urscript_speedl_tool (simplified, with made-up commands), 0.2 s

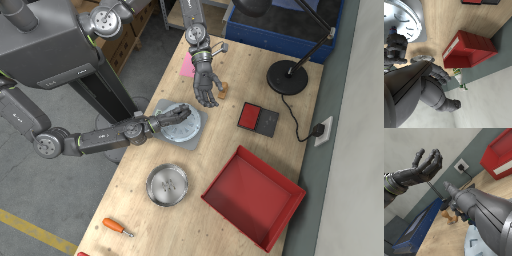R -74 724 379, 41 0 91, 91 0 -41, 0, tips 55 80 67, 19 48 72, 4 49 76, -10 45 71, -25 46 68. L 45 592 320, 38 -33 -86, 24 -86 44, 44, tips 13 -11 105, 18 -67 105, 3 -67 105, -10 -68 102, -23 -69 92. Camera 845, -5 94 35, 100 5 0

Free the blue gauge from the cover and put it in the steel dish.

right: speedl(in_tool([0.000, -0.003, 0.002, 0.00, 0.00, 0.00]), a=5)
right: rq_move(255)
right: set_thumb([0.000, 0.000, 0.000])
right: set_index([0.001, -0.017, -0.032])
right: set_middle([0.000, -0.018, -0.036])
right: set_ring([0.000, -0.018, -0.033])
right: set_little([0.000, 0.000, 0.000])
left: speedl(in_tool([-0.007, -0.048, -0.066, 0.22, -0.52, 0.38]), a=5)
left: rq_move(118)
left: set_thumb([0.000, 0.000, 0.000])
left: set_index([0.000, 0.000, 0.000])
left: set_middle([0.000, 0.000, 0.000])
left: set_ring([0.000, 0.000, 0.000])
left: set_little([0.000, 0.000, 0.000])
